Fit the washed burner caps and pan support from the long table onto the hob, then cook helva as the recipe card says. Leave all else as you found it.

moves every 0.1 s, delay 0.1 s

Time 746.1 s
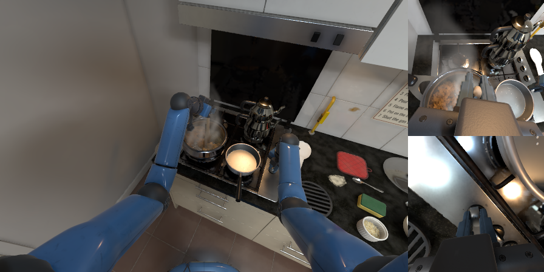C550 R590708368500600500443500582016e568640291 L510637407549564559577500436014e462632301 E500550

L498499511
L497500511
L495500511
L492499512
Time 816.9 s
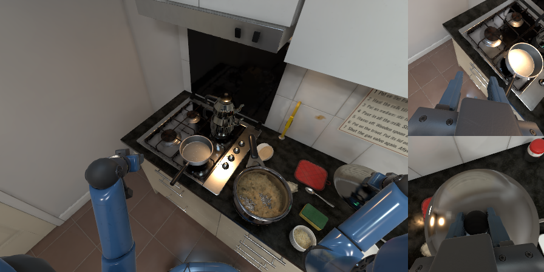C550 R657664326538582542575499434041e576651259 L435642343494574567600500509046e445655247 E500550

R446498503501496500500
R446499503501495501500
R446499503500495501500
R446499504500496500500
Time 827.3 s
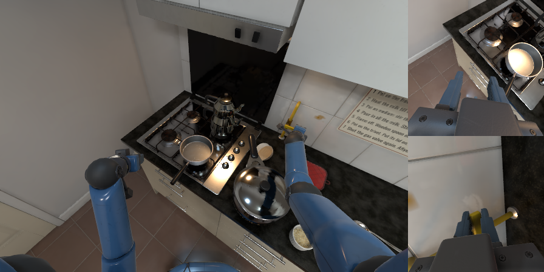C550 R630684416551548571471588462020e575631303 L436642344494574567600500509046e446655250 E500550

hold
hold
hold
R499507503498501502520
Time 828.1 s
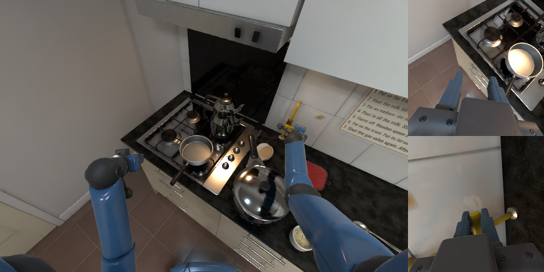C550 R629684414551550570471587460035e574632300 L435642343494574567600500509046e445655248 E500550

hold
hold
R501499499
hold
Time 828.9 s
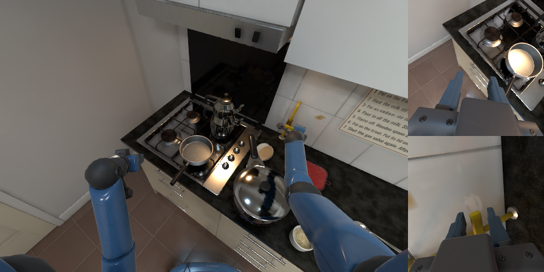C550 R629684414551550570471587460040e574632300 L436642343494574567600500509046e446655247 E500550

R484483478
R480478471
R478474469
R477472468
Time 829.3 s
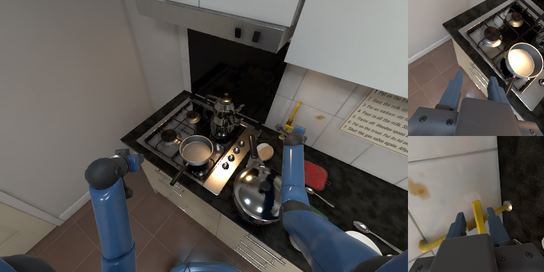C550 R621675403551550570471587460040e567643285 L435642343494574567600500509046e446655248 E500550

R477468467
R476467467
R476466467
R476465466
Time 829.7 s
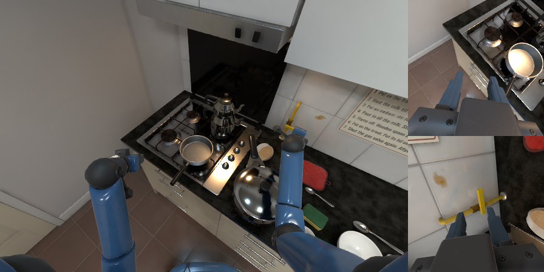C550 R611661388551550570471587460040e561650271 L436642343494574567600500509046e446655247 E500550

R476466467
R484477478
R494491491
hold
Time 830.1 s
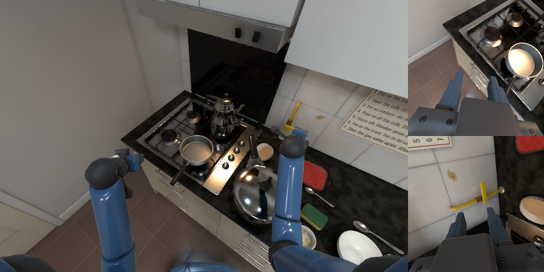C550 R604651379551549570471587460040e559652266 L436642343494574567600500509046e446655248 E500550

hold
hold
hold
hold
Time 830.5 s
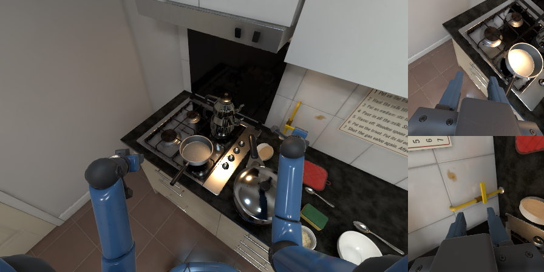C550 R604651379551550570471587460040e558652265 L435642343494574567600500509046e445655247 E500550

hold
hold
hold
hold
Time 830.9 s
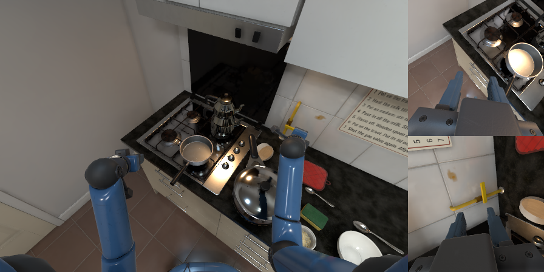C550 R604651379551550570471587460040e559652265 L436642343494574567600500509046e446655248 E500550

hold
hold
hold
hold
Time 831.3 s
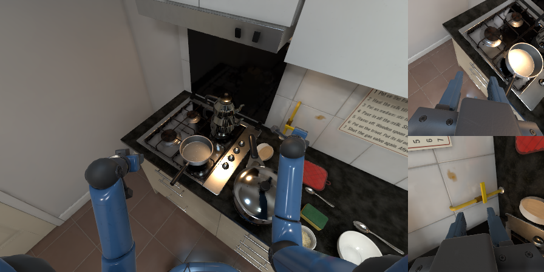C550 R604651379551550570471587460040e559652265 L436642343494574567600500509046e446655247 E500550

hold
hold
hold
hold
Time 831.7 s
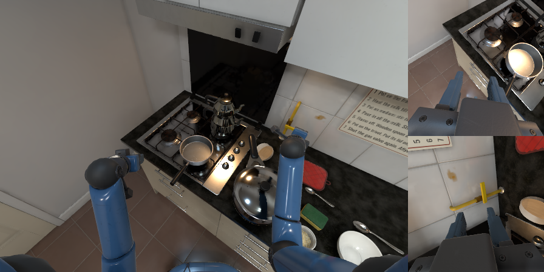C550 R604651379551550570471587460040e559652265 L436642343494574567600500509046e446655248 E500550

done
